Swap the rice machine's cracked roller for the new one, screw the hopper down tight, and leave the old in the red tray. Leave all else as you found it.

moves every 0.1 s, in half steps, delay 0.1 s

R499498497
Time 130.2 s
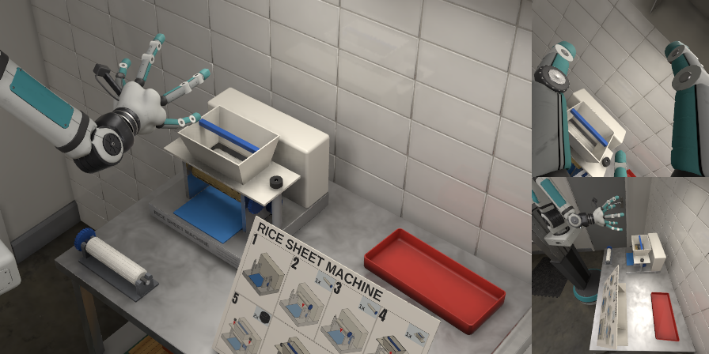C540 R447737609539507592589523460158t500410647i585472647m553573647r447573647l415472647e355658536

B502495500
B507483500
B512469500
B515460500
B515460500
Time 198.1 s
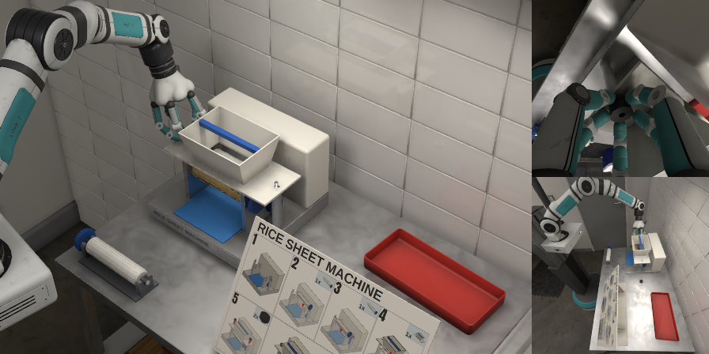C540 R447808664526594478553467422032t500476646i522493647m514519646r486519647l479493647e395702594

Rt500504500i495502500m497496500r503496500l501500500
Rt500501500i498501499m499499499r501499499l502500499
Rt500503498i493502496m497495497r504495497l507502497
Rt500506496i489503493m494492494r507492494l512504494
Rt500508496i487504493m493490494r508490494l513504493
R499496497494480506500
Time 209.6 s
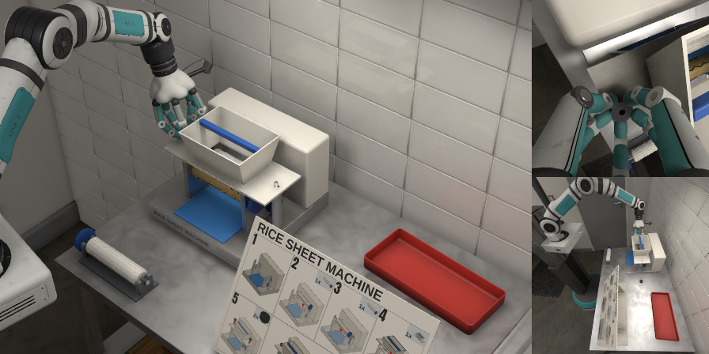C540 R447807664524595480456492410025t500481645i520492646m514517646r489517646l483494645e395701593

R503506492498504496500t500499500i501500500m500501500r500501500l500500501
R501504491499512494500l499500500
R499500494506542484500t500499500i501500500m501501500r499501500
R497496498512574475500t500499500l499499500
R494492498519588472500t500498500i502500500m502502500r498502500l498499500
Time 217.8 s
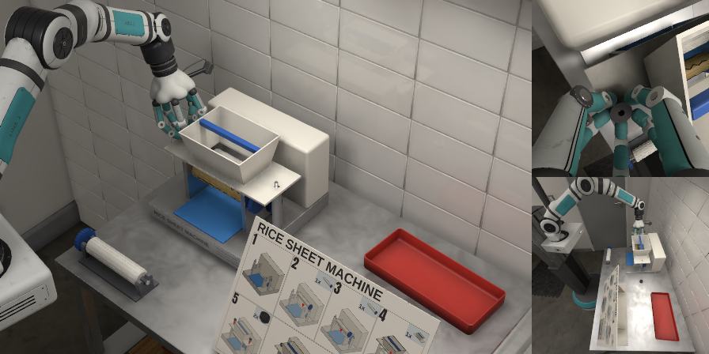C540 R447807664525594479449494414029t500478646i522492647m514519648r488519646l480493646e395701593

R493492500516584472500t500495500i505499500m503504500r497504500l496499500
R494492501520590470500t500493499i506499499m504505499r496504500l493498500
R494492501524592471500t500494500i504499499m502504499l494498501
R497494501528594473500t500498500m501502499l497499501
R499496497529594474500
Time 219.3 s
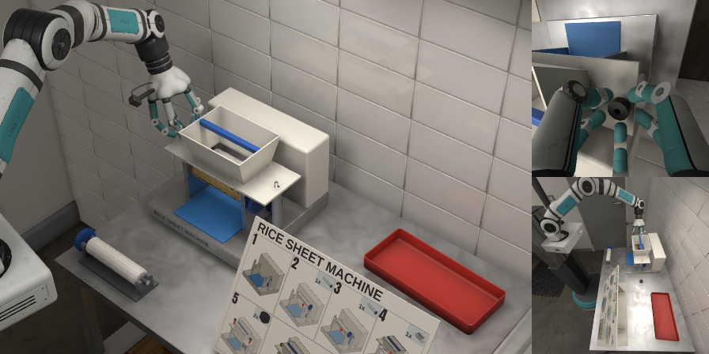C540 R447806664528593475530516594040t500472646i527491646m517523647r484523646l474491647e394703595

R506508492534598482500
R504504493523570487500
R501498496511528495500
R499498497
R499498497501500498500
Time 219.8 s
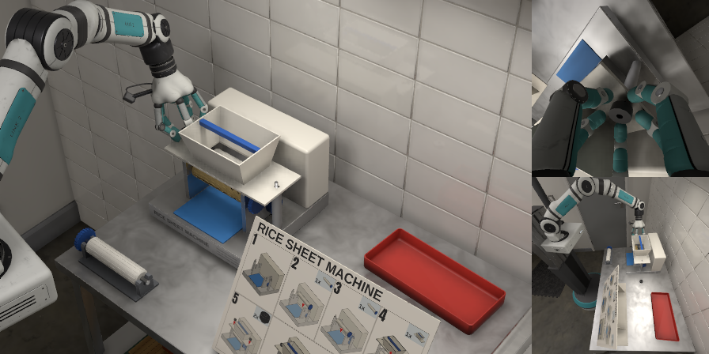C540 R447807663525594478573497569040t500472646i527491646m517523647r484523646l474491646e395702594

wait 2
Rm499499499
Rt500503500i497501500m497496499r502497500l504501500
Ri496501500m497496500r503496500l504502500
Rt500504500l505502500
Rt500504500i496501500m498496500r503496500l505502500
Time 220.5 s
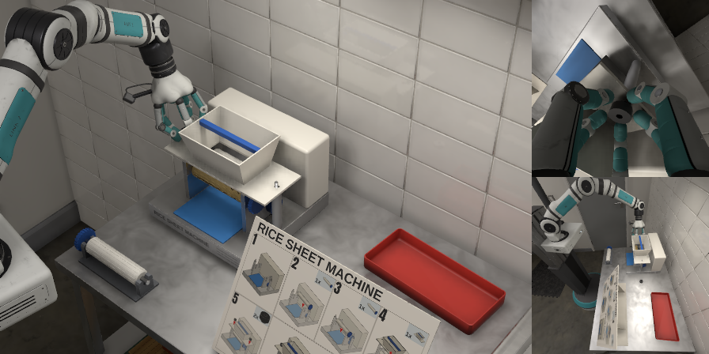C540 R447808663526594478573496569035t500474646i525492646m515520646r485521647l476492647e395702594

Ri496502500m497496500r503496500l505502500
Rt500504501i496502500m497496500r503496500l505502500
Rt500504501i500501500m500500499r500500499l500500499
Rt500504500m500500499l500500499
Rt500502499i495502498m496495498r503495498l506502498
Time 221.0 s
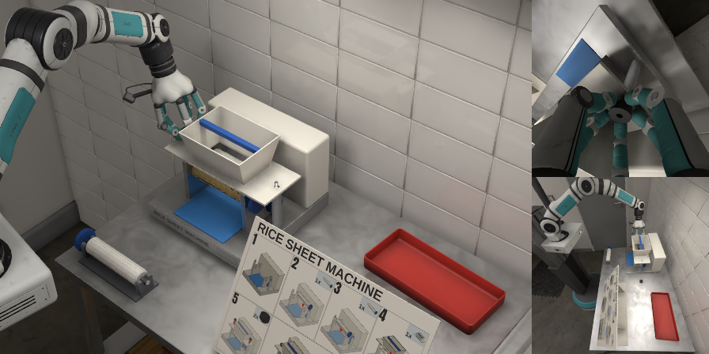C540 R447807663526594478573496569028t500479647i522493647m513518647r487518648l479493648e395702594

Rt500504497i490503496m493490496r507490496l511504496
Rt500505497i490503496m493489495r508489495l512504495
Rm493491495r507490495
R501496496493472507500r506491495l510504495
R499496497482432517500
R499496497477412523500t500505497m495491495l510505495
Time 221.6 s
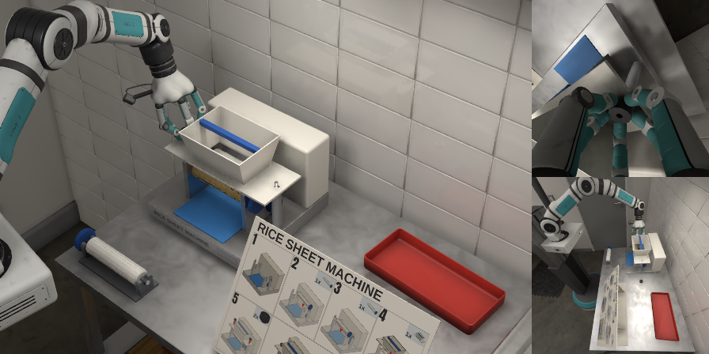C540 R447808663525594478554505584026t500480646i521495647m510519647r486516647l481491647e395702594

R501496496477406523500i491499496m498489495r509494495l508509495
R501496496477404523500i490496496m501486495r512496495l507513495
R499496494476402522500i488493496m503485496r512500497
R498496496476400522500
R496498495474398524500t500507497m504485496l506508496
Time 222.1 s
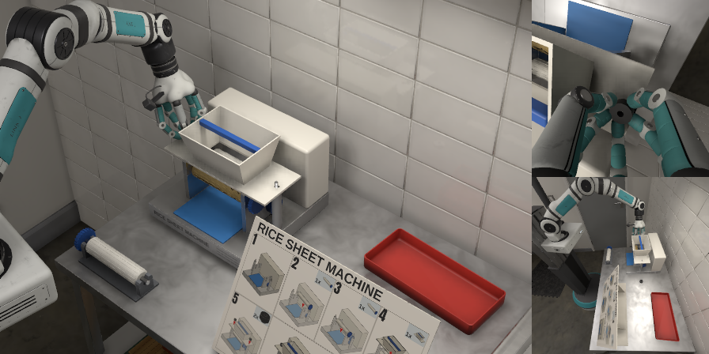C540 R448807664524595480465528589025t500479646i522498646m504521646r486514646l482495647e395701593

R497498493473398523500
R500498493474398521500
R498498492474398521500
R502498494474398521500t499508496m506488497l508503496
R500500493473400523500
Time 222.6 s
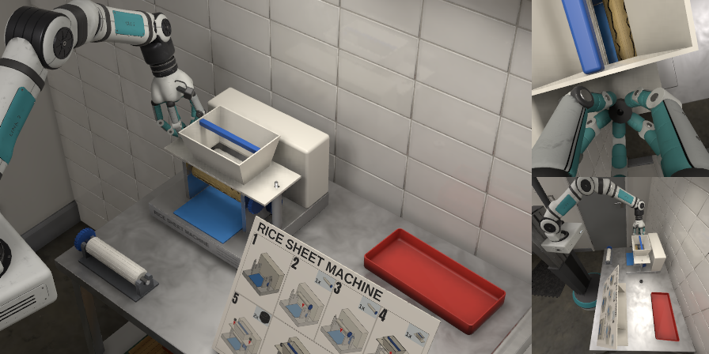C540 R447807664524595480405527514025t500478647i522497647m505520646r486514647l481495647e395701593

R501500491473400523500t499508496l507506496
R502500494474398521500t499509496i489495496l508508495
R502500494474398521500
R502500494474398521500t499507497r512497496l508511495
R500500493474402521500
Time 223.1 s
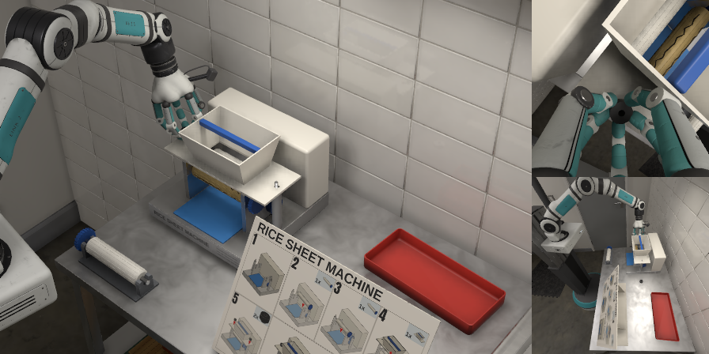C540 R447807664524595479432501426025t500480646i521495647m510518647r485515647l482491647e395701593

R500500493483436515500
R500500493494476506500t499506497m500488496
hold
hold
R502498494502502501500
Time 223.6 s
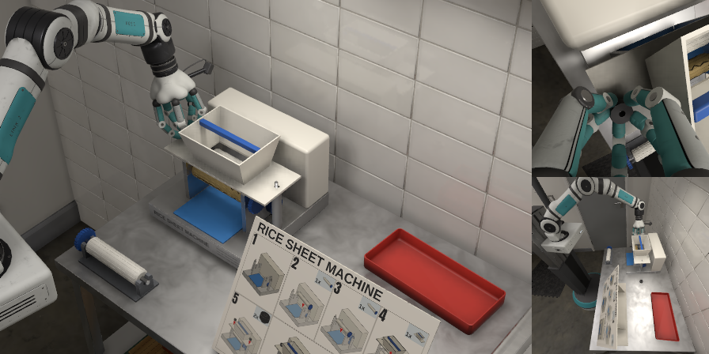C540 R447807664524595480455492411026t500480646i520493647m509519647r486515647l483489647e395701593

R502496494507508504500
R502494494510510507500
R502492494511510509500
R502488494
R502484494
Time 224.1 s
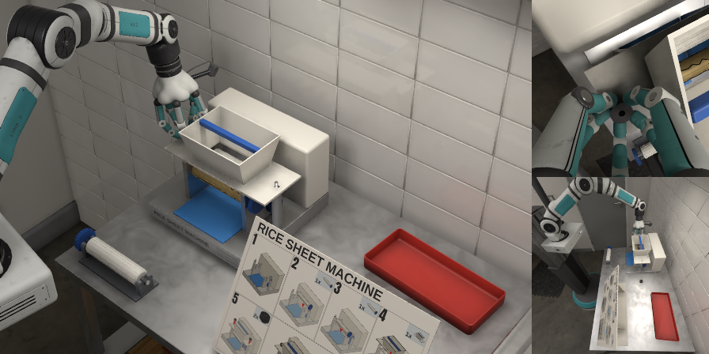C540 R447807664517597485449495414025t500480646i519492647m510519647r487517647l482490647e397699591

R501478496
R499476494t499506497i493505496m497489495r506493495l507508495
R497472498499500497500t499505497i493508496m494490495r502491496l507505496
R493466503498500496500i494509496r500489496l507503497
R493476503
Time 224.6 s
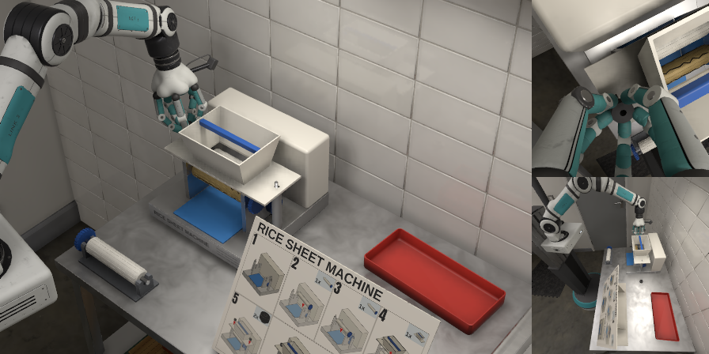C540 R447800664518597484449496414025t500481645i519489647m515517648r492519647l482496646e395696590

R497492498498502499500i493509496m493490494
R501498496
Ri494510496r502489496
R497496493
R482494481503510499500
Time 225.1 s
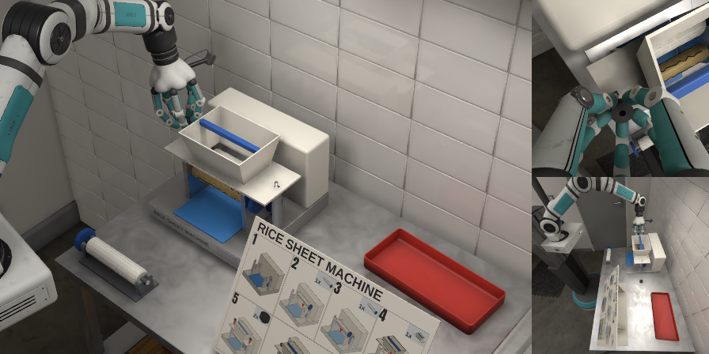C540 R446799664519597483449495414025t500481645i519492646m513518647r490518647l482494647e395696590

R464496464507522500500
R446500444511536502500
R431510430512548503500i494509496r502489495
R428528425512554503500
R429548426511558505500
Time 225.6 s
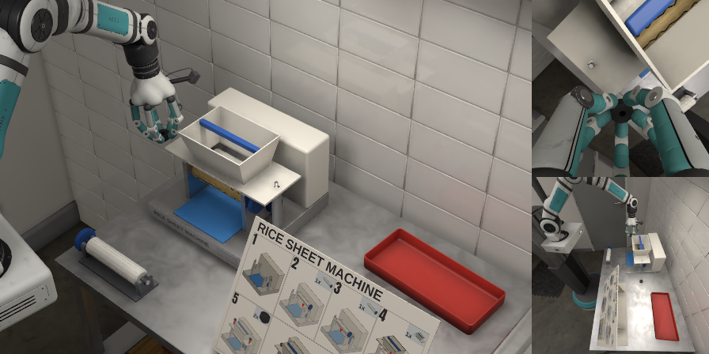C540 R433801651513598487425501434025t500481645i520492646m513518647r489518648l482494647e391685582

R436568433510558507500
R444582440508558506500t500504498m497487494
R449592447507556504500
R455596453507550504500
R464602461506540506500
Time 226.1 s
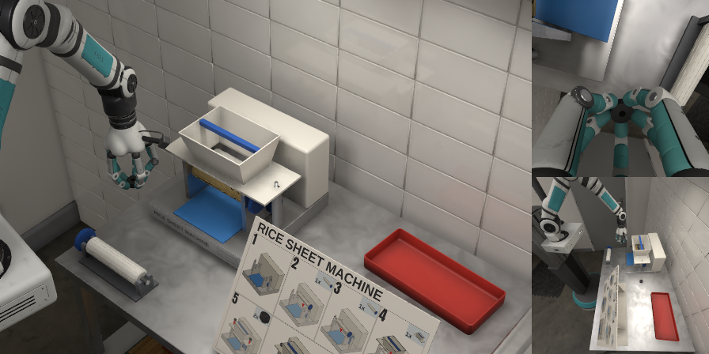C540 R417823635503600491401501483025t500481645i520492646m513518647r489518648l482494647e389682580

R476602472504528505500r503489494l507507495
R490588483502516501500
R496568492
R498546496
R499528497
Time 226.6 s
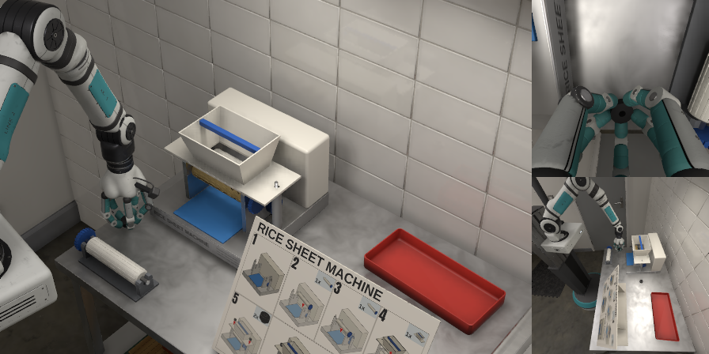C540 R412848630499600492400499501025t500481645i520492646m513518647r489517647l482494647e393696590

R501512498
Rt500504499r502488495l507507496
R499498497
hold
Rt500503498i495505497m497491495r502491496l505506497
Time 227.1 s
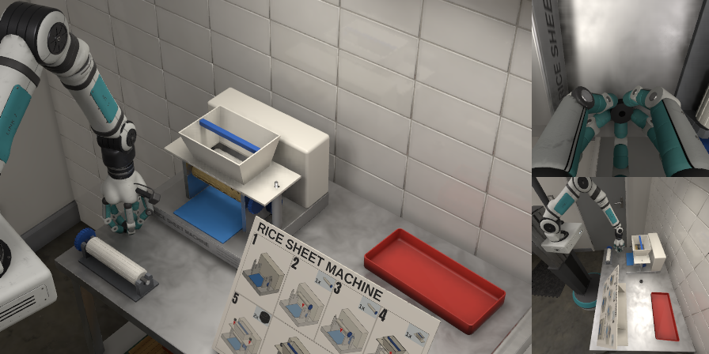C540 R412850630499600493400499501025t500481646i519492646m512518647r488517647l481494647e394697591

Rt500501499i499502499m499497499r501497499l502502499
Rt500499500i501500500m501500500r500501500l499500500
Rm501500500
Rt500499500i501500500m501500500r499500500
Rt500499500i501500500m501501500r499500500l499500500
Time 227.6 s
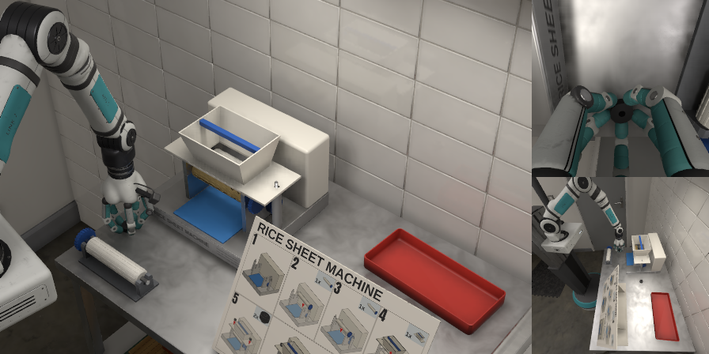C540 R412850630499600493400499501028t500479646i521491646m513519647r488519647l480493647e394697591

Rt500497500i503500500m502502500r497502500l497499500
Rt500493500i506499500m504505499r495506499l492498499
Rt500490500i509498500m505507499r494507499l490497499
Rt500490501i509498501m505507500r494507500l490497500
Ri506499500r496504500
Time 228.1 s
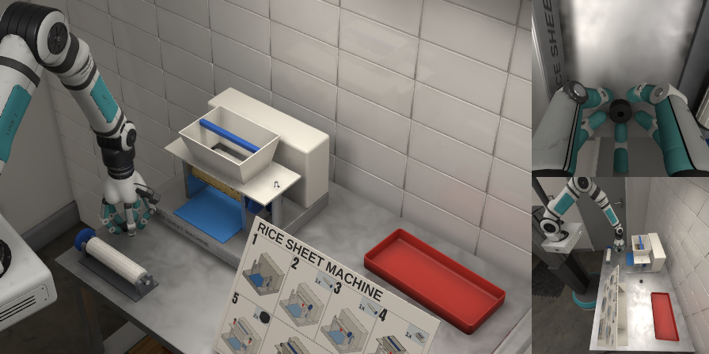C540 R412850630499600493400499501043t500471646i527490646m517524646r483524647l472491646e394697591

Rt500497500m502502500
Rl499500500
Ri501500500
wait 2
R500480500
R500460500
R501438498503502499500
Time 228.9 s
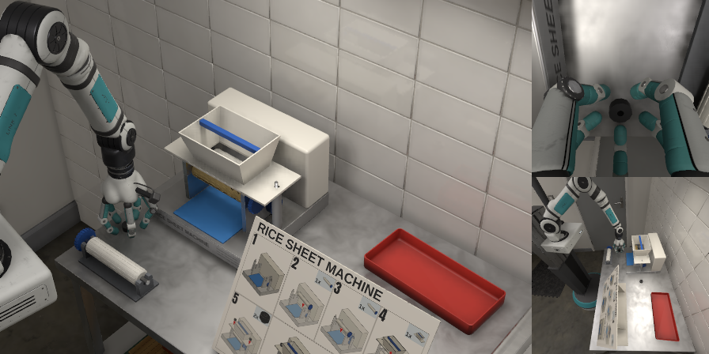C540 R412849631499600493400499501052t500466646i532490646m520527647r480527647l468489647e393696590

R504422498503508499500
R513404499505524496500
R523396498508540491500
R529392500511550491500
R532392502514552490500
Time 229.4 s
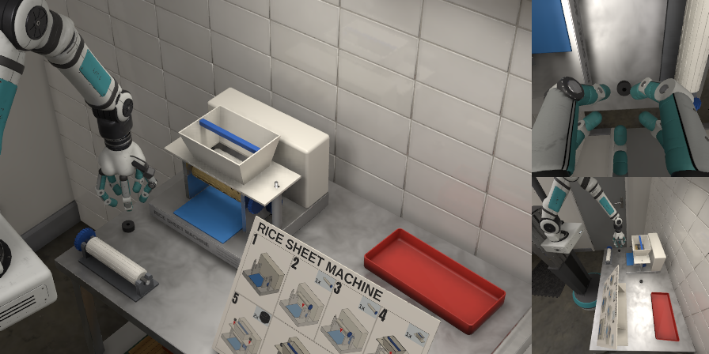C540 R416823631503600499403503524052t500466646i532490646m520527647r480527647l468489647e388677574

R535392502516552491500
R537394503516554494500
R544400503518556495500
R555406503519558496500
R570418506521558497500
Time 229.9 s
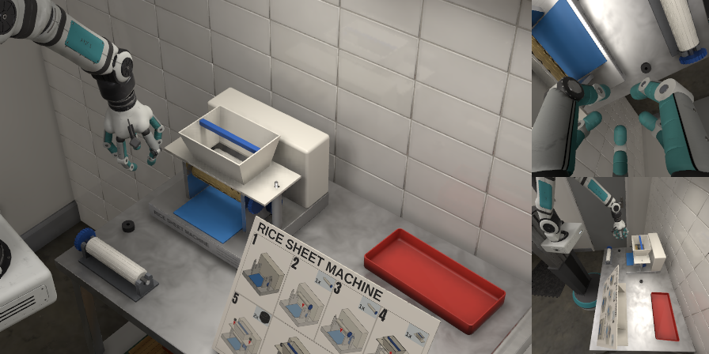C540 R425797633511599510425502566052t500466646i532490646m520527647r480527647l468489647e383667559

R583432510521558497500
R596452511523556498500
R603470511522552500500
R608482512523550501500
R606490514523548501500
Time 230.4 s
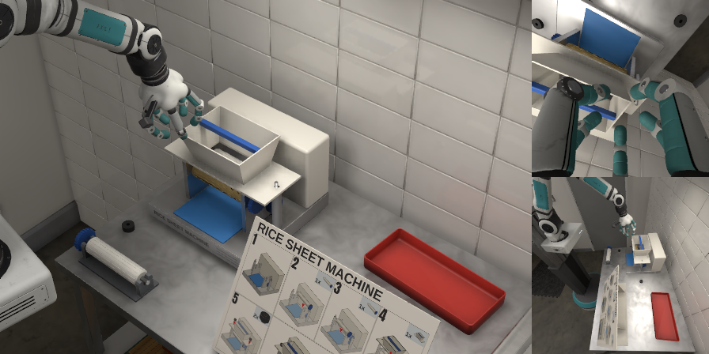C540 R453781637521595522474484595052t500466646i532490646m520527647r480527647l468489647e389667554

R594506510522544503500
R578522509521536502500
R547532505512520501500
R518532502
R501520498501502498500
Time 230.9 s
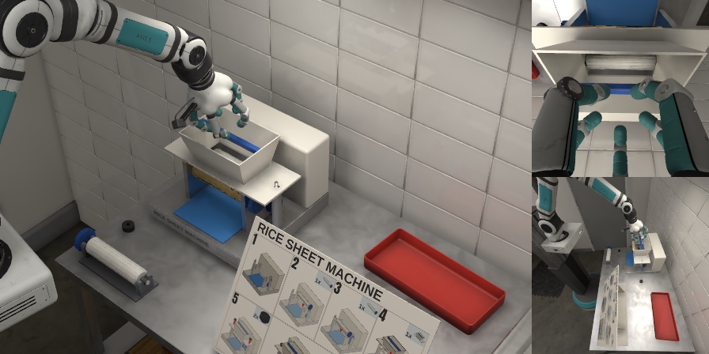C540 R473784640527592529504468595052t500466646i532490646m520527647r480527647l468489647e397672559

R498506496
hold
hold
R503512499
R506526502
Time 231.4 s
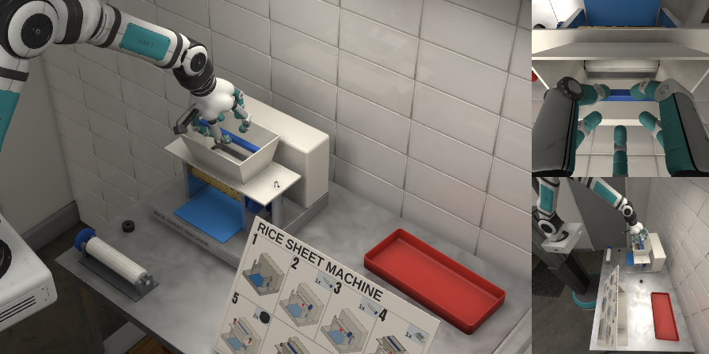C540 R473788640528591529505468595052t500466646i532490646m520527647r480527647l468489647e399673560

R508530503
R503524502
R501510498
R499500497
R499498497
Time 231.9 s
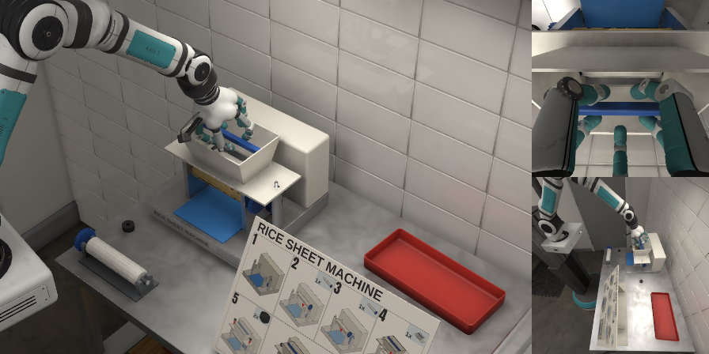C540 R475794642528592529505468595052t500466646i532490646m520527647r480527647l468489647e401676563

hold
Rt500501500i499500500m499499500r501499500l502501500
Rt500504500i496501500m497496500r503496500l505502500
hold
Rt500504500i496502500m497496500r503496500l505502500
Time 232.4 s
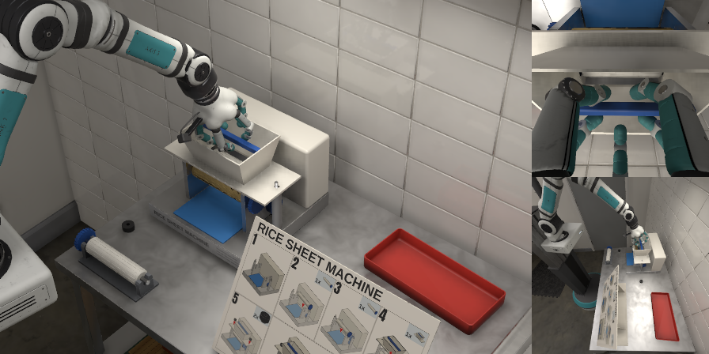C540 R475794642528591529505468595045t500469646i529490647m518525647r482525647l471491647e401676563

Rt500504500i496502500m497496500r503496500l505501500
Rt500504500i496502500m497496500r503496500l505501500
Rt500504500i495501500m497496500r503496500l505501500
Rt500499500i500499500m497495500r503496500l506502500
Ri501500500m497495500r503496500l506502500
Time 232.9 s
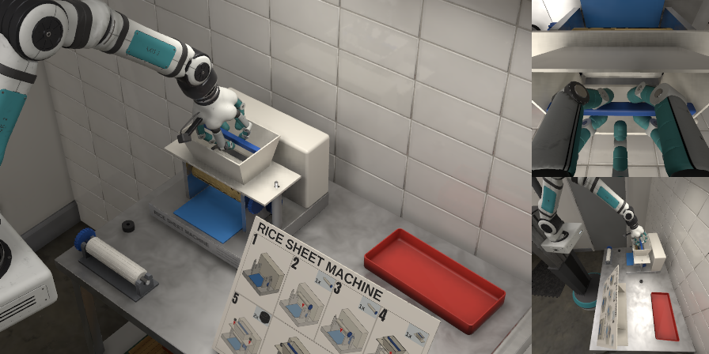C540 R475794642528591529505468595035t500473647i526491647m515521647r486520647l476493647e401676563

Rm497494499r503496500l507502499
Rm496494499r503495500l507502499
Rm496494499r503495500l507501499
Rm497494499r504495499l507501499
Rm497494499r504495499l508501499
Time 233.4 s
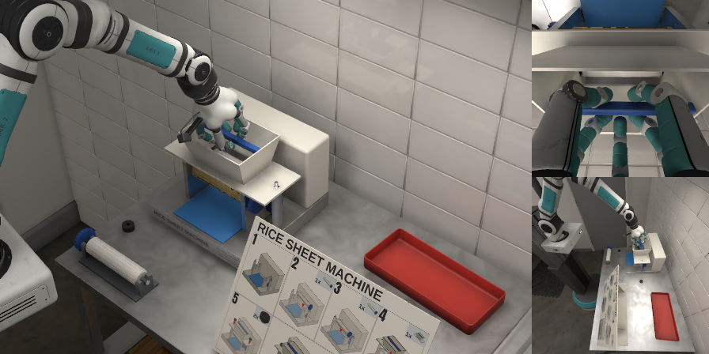C540 R475794642528591529505468595027t500471647i527491647m510516648r490513647l482496648e401676563

Rm497494499r504496500l508501499
Rm497493499r503496500l508501498
Rm496493499r503496500l509501498
Rm496493499r504495501l510502500
Rm495491500r504494502l510502501
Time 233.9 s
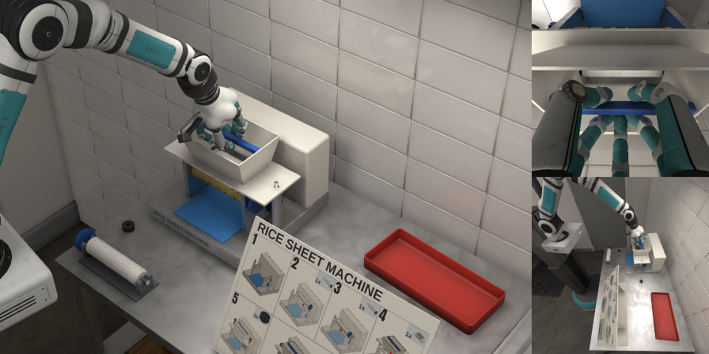C540 R475794642528591529505468595020t500471647i528490647m507512649r494509648l487497649e401676563

Rt500501500i497501499m494490500r504493500l511502499
Rt500509496i487505494m490485488r509487488l519504486
Rt500517492i476509487m484476477r516478477l531508475
R501498496499500502500t500523488i470512482m480472469r519474469l536510467
R503494499492498509500i472511483m481474473r517477474l532510471
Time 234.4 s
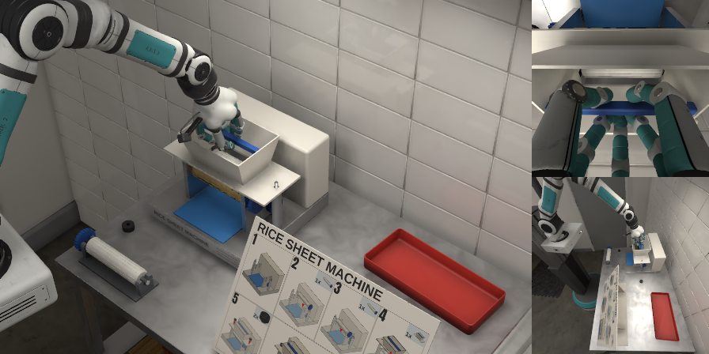C540 R475794642527592529505469595013t500472646i525490646m506508648r497504647l491497649e401676563

R507490504482498517500i473512484m481475476r515478478l531511474
R508482506482500517500m481476476
R507472504487500513500r515479479
R503460499
R499450497
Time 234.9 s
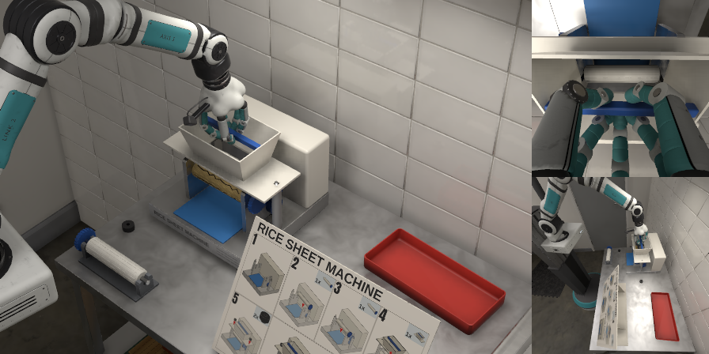C540 R476790642515598516508483598011t500472646i524490646m506506647r498503645l492496648e404680566

R499448497
R499456497
R501474498
R499490497
hold
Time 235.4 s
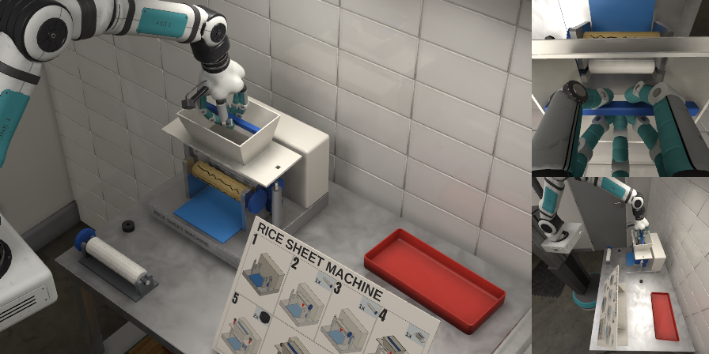C540 R475781643515597516508483598011t500472646i524489646m506506647r498503645l492496648e402677564

hold
R502474501496502499500i474514484
R509456511493504500500
R528462533
R548480554
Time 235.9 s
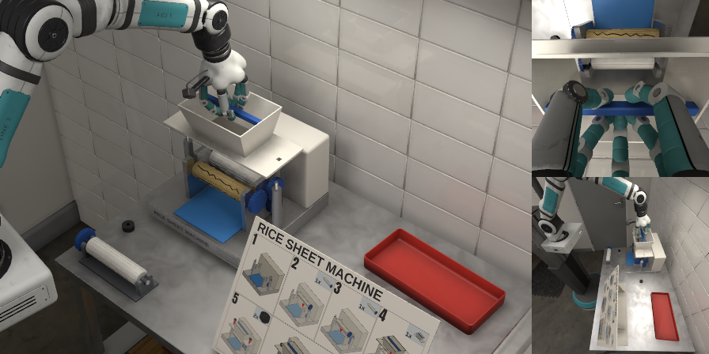C540 R478775646516598513510486599011t500473646i524490646m506506647r498503645l492496648e404680567

R555492561
R551496556
R546496550
R540498544
R533510534
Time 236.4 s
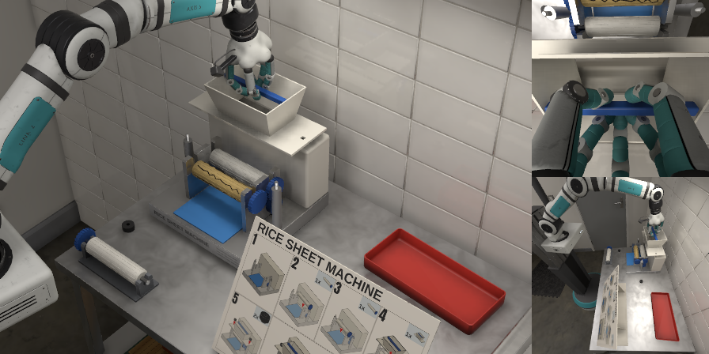C540 R491775661515598512510486599011t500473646i524490646m506506647r498503645l492496648e413695577

R522520524
R512520511
R503512502
R499504497i475515483
hold
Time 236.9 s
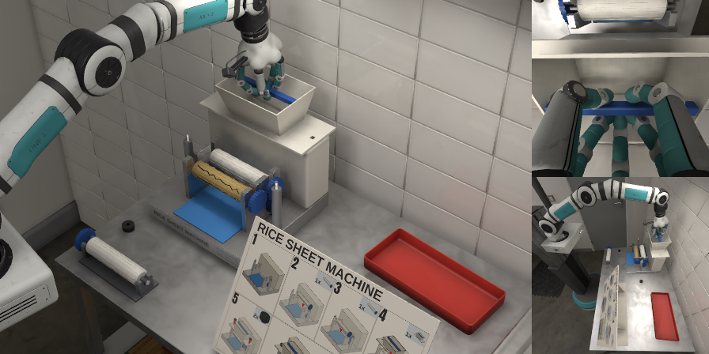C540 R496780666515598513510486599011t500473646i524490646m506507647r498503645l492496648e418708583

hold
R501498496t500516493i480510489m485481483r512484485l524509482
Rt500506498i493504497m495493495r504494495l509503495
Rt500499500i501500500m500499500r499500500l499500500
Rm500500499
Rt500500499m500500499r500500499
Rt500500499i500500499l501500499
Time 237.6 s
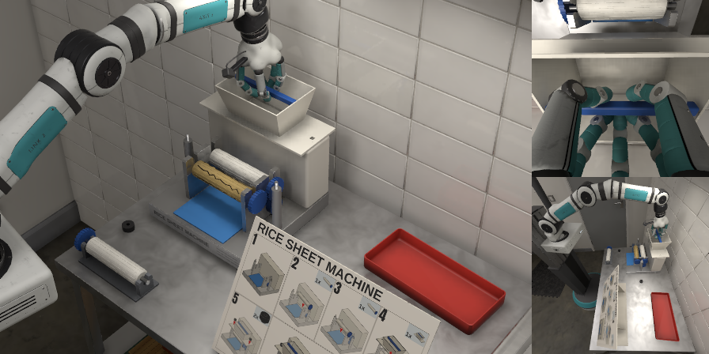C540 R496780666516598513510486599017t500470646i527489647m508510648r496505646l488496649e418708583

Rt500498500i502500500m501501499r500501499l500499499
Rt500493500i507499500m504505499r496506500l495498498
Rt500488500i511499500m507510499r491512501l489497498
R498498496t500489500m509513499r488516501l485496498
Rt500495500i505500500m509514500r488516501l484495499
Rt500500501i501500500r491512500l488496500
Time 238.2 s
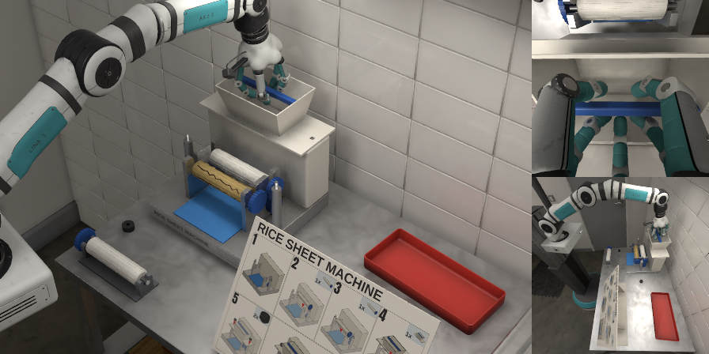C540 R496780666516598513510486599043t500458646i537488646m515520646r487518646l477492646e418708583

Rt500502500i498501500
Rt500503500r497504500
Rt500503500i497501500l499500500
Rt500503500i497501500
Rt500503500i497501500
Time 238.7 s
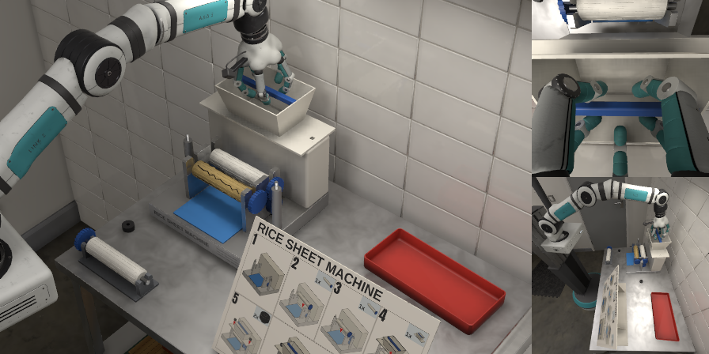C540 R496780666516598513510486599055t500462646i534489646m520528647r480528646l468490647e418708583

R499494494t500498500i503499500m503504500r497504500l495499500
R496478492t500493500i507498500m505507500r495506500l492497500
R494460491500502500500t500490500i510497500m506509500r494509500l490496500
R491444489501504498500t500489500i511496500m507509500r494509500l489496500
R487440484503506499500t500489500i511496500m507509500r493510500l489497500
R481452475506512499500t500489500i511496500m507509500r493510500l489497500
